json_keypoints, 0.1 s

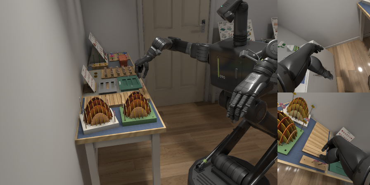R 389 -409 157, 6 -3 -100, 90 -44 7, 3, tips 15 33 124, 16 60 126, 7 43 74, -10 40 66, -21 39 59. L 383 300 231, 0 0 -100, -100 0 0, 96, tips 15 12 123, 21 -106 124, 4 -106 125, -13 -107 122, -28 -104 102. Base. Camera 1027 755 629, -43 -81 -40, -87 49 -5
{"right": {"points": [381.8, -405.6, 277.1, 378.4, -404.1, 156.6, 399.4, -414.2, 158.1], "thumb": [14.5, 33.4, 124.3], "index": [15.5, 60.1, 125.6], "middle": [6.7, 43.5, 74.4], "ring": [-10.0, 39.9, 65.7], "little": [-21.2, 39.3, 59.2]}, "left": {"points": [382.9, 300.4, 350.8, 324.7, 300.4, 230.9, 440.7, 300.5, 230.8], "thumb": [15.1, 12.0, 123.1], "index": [21.1, -105.7, 124.2], "middle": [4.0, -106.2, 125.3], "ring": [-12.5, -106.9, 121.6], "little": [-28.1, -104.4, 102.2]}, "base": [0.0, 0.0, 0.000]}

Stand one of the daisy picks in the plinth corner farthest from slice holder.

{"right": {"points": [360.5, -415.7, 247.7, 356.1, -413.7, 127.2, 377.3, -424.0, 128.5], "thumb": [14.7, 33.9, 124.4], "index": [15.3, 60.2, 125.6], "middle": [6.7, 43.5, 74.5], "ring": [-10.0, 39.9, 65.8], "little": [-20.6, 39.4, 58.6]}, "left": {"points": [382.7, 300.4, 350.9, 324.6, 300.3, 231.0, 440.6, 300.5, 230.9]}}
